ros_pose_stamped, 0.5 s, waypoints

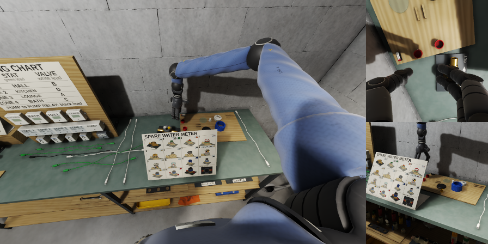R 870 -194 126, 4 1 -100, -85 53 -3, 57, tips 0 -45 177, 15 35 178, -15 34 178. Base. Head -16 46. Camera 136 -28 829, 66 -19 -72, -28 -96 0
pose: {position: {x: 0.8701, y: -0.1941, z: 0.1259}, orientation: {x: -0.485, y: 0.875, z: -0.005, w: 0.020}}
gripper: {position: 0.0572}
thumb: {thumb_x: 0.0000, thumb_y: -0.0453, thumb_z: 0.1767}
index: {index_x: 0.0152, index_y: 0.0351, index_z: 0.1783}
middle: {middle_x: -0.0152, middle_y: 0.0336, middle_z: 0.1781}
base: {forward: 0.0000, left: 0.0000, turn_left: 0.000}
head: {pan: -0.279, tilt: 0.803}

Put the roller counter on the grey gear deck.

pose: {position: {x: 0.8953, y: -0.2184, z: 0.1138}, orientation: {x: -0.291, y: 0.956, z: -0.004, w: 0.029}}
gripper: {position: 0.0443}
thumb: {thumb_x: 0.0000, thumb_y: -0.0355, thumb_z: 0.1767}
index: {index_x: 0.0152, index_y: 0.0302, index_z: 0.1778}
middle: {middle_x: -0.0152, middle_y: 0.0305, middle_z: 0.1776}
head: {pan: -0.277, tilt: 0.803}
